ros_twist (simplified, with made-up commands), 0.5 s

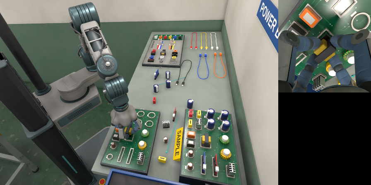R 130 -365 873, 1 0 -100, 57 -82 1, 25, tips 0 -22 155, 27 0 157, 0 22 155, -27 0 157. Base. Camera -80 -801 1531, 42 60 -68, 75 -65 -12

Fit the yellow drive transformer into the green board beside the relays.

twist: {linear: {x: -0.001, y: 0.000, z: -0.007}, angular: {x: -0.01, y: -0.01, z: 0.00}}
gripper: {position: 0.010}
thumb: {thumb_x: 0.000, thumb_y: 0.000, thumb_z: 0.000}
index: {index_x: 0.000, index_y: 0.000, index_z: 0.000}
middle: {middle_x: 0.000, middle_y: 0.000, middle_z: 0.000}
ring: {ring_x: 0.000, ring_y: 0.000, ring_z: 0.000}
cmd_vel: {linear: {x: 0.000, y: 0.000}, angular: {z: 0.000}}
